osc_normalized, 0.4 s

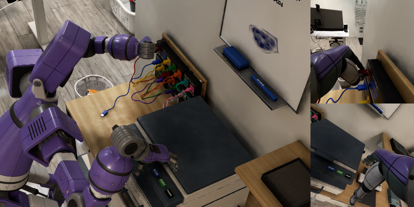R 338 -482 460, 0 0 -100, 100 0 0, 96, tips 15 -12 123, 21 106 124, 4 106 125, -13 107 122. L 685 318 249, 60 21 -77, 20 -97 -10, 0, tips 8 -40 121, 15 -63 126, 6 -45 62, -10 -43 56. Base. Camera -61 -1308 1675, 30 64 -71, 92 -38 4

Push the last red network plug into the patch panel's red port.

[0.000, 0.000, 0.000, 0.000, 0.000, 0.000, -1.00, 0.000, 0.000, 0.000, 0.000, 0.000, 0.000, 0.000, 0.000, 0.000, 0.000, 0.000, 0.000, 0.010, -0.003, 0.006, 0.000, 0.000, 0.000, 1.00, 0.000, 0.000, 0.000, 0.000, 0.000, 0.000, 0.000, 0.000, 0.000, 0.000, 0.000, 0.000, 0.000, 0.000, 0.000]
